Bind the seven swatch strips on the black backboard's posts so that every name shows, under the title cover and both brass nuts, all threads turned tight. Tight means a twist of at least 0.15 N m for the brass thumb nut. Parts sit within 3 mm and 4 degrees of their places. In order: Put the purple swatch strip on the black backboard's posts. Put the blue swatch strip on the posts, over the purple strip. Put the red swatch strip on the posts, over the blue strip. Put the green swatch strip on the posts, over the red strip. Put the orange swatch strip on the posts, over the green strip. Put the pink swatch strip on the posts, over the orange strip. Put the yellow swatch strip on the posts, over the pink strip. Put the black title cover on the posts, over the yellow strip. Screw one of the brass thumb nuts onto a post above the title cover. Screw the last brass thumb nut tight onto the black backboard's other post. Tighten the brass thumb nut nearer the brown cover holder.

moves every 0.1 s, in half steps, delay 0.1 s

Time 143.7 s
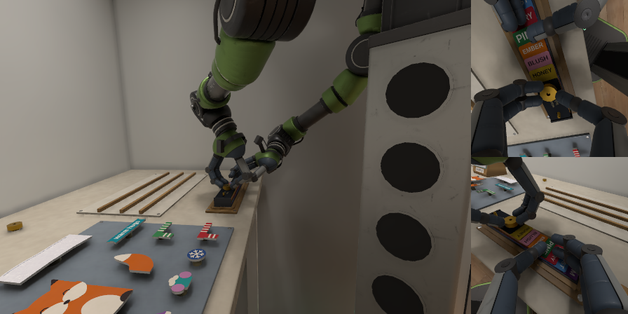C510 R504544425415542468458484589007t500487646i512511647m488511647e595462418 L498545402495600505578507438016t500517629i512484631m488484631e516461333

L500500500500588500500t500493497i500509495
L500500500500586500500t500491496i500510494m500510495
L500500500500574500500t500492496m500509495
Rm500501500 L500500500500560500500t500493497i500509495
L501500499500544500500
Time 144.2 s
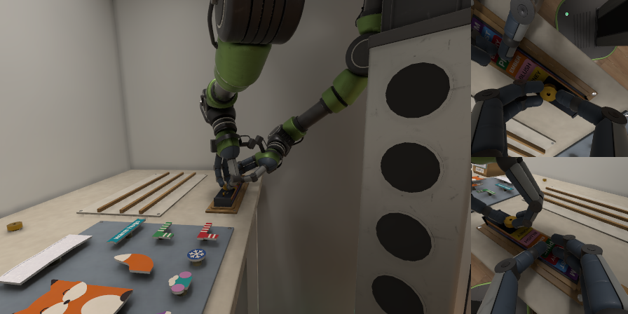C510 R504544425415542468458484589007t500487646i512511647m488511647e595462418 L498545402498600507533507406016t500517629i512484631m488484631e513461336

L501500499500530500500
L501500499500520500500t500491496i500511494
L501500499500514500500t500490495i500512493m500509494
Rm500500501 L503500500500510500500t500489494i500513493m500510494
L503500500500508500500
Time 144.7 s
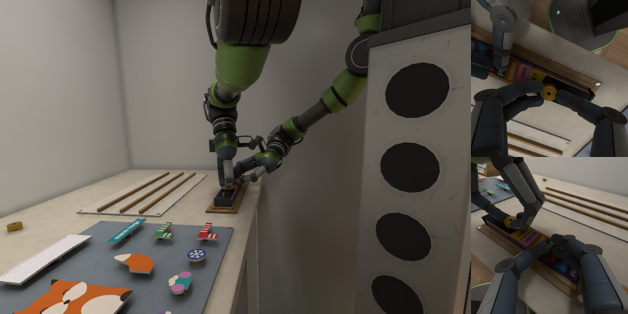C510 R504545425415542468458484589007t500487646i512511647m488511646e595462418 L498545402500600507515507401016t500517629i512484631m488485630e513461336

Lt500489495
Li500513492
hold
hold
L503500500500532500500
L501500499500562500500
